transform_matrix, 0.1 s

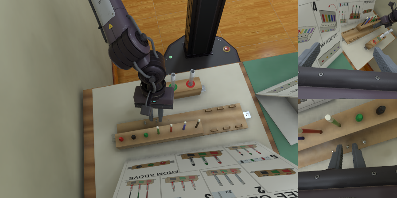R 519 -312 793, 29 -5 -96, -19 -98 0, 18. L 401 180 999, 55 -66 -51, -59 -74 33, 110. Base. Camera 740 -288 1426, -41 -6 -91, 9 99 -11
right matrix: 0.938 -0.190 0.290 0.519 -0.182 -0.982 -0.054 -0.312 0.295 -0.002 -0.955 0.793; gripper: 0.018
left matrix: 0.592 -0.590 0.549 0.401 -0.119 -0.738 -0.664 0.180 0.797 0.328 -0.507 0.999; gripper: 0.110
base: 0.000 0.000 0.000

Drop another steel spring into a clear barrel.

right matrix: 0.937 -0.190 0.294 0.519 -0.182 -0.982 -0.056 -0.312 0.299 -0.001 -0.954 0.790
